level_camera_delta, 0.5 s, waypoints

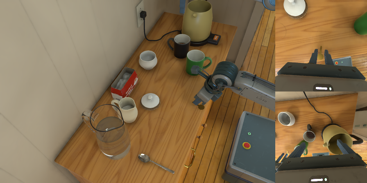R 176 556 941, 0 100 0, 46 0 89, 110. L 186 756 545, -25 94 22, 66 0 75, 22. Camera 1612, -7 78 62, 100 8 0

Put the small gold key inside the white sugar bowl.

R500500500500500500500 L499524499501501500500
